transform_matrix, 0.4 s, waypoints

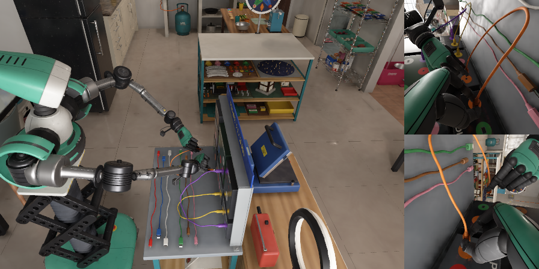R 671 69 849, 73 15 -66, -20 98 0, 1, tips 19 36 124, 15 59 127, 6 45 63, -11 43 56, -22 42 51. L 618 206 866, 77 1 -64, -1 100 -1, 2, tips 15 -34 124, 16 -58 126, 7 -45 63, -10 -43 56, -22 -42 51. Base. Camera 568 -888 1840, 5 78 -62, 100 -5 2
right matrix: -0.649 -0.199 0.734 0.671 -0.132 0.980 0.149 0.069 -0.749 -0.001 -0.662 0.849; gripper: 0.001; thumb: 0.019 0.036 0.124; index: 0.015 0.059 0.127; middle: 0.006 0.045 0.063; ring: -0.011 0.043 0.056; little: -0.022 0.042 0.051
left matrix: -0.637 -0.014 0.770 0.618 -0.013 1.000 0.007 0.206 -0.770 -0.006 -0.638 0.866; gripper: 0.002; thumb: 0.015 -0.034 0.124; index: 0.016 -0.058 0.126; middle: 0.007 -0.045 0.063; ring: -0.010 -0.043 0.056; little: -0.022 -0.042 0.051
base: 0.000 0.000 0.000

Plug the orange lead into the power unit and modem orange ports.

right matrix: -0.652 -0.186 0.735 0.681 -0.123 0.982 0.140 0.068 -0.748 0.000 -0.664 0.848; gripper: 0.000; thumb: 0.020 0.045 0.121; index: 0.017 0.048 0.123; ring: -0.010 0.043 0.056
left matrix: -0.648 -0.014 0.762 0.618 -0.009 1.000 0.011 0.206 -0.762 0.001 -0.648 0.866; gripper: 0.001; thumb: 0.016 -0.044 0.121; index: 0.017 -0.049 0.123; middle: 0.007 -0.045 0.062; ring: -0.011 -0.042 0.056
